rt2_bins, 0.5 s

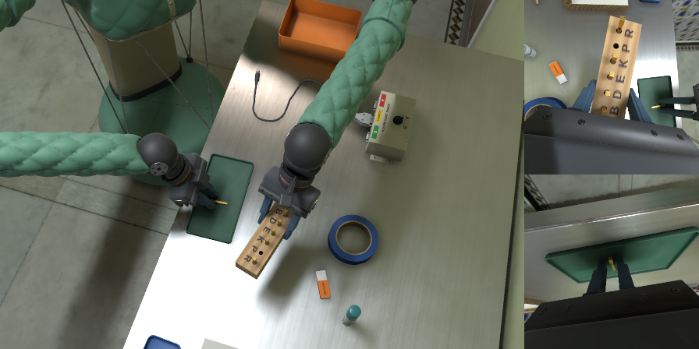R 725 -136 19, 34 37 -87, -73 68 0, 19. L 891 -69 122, 22 -44 -87, -90 -44 0, 52. Camera 1224 -324 1194, -37 25 -89, 52 85 1

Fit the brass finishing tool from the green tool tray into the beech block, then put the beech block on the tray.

0 128 128 129 128 128 128 255 128 128 128 128 128 128 167
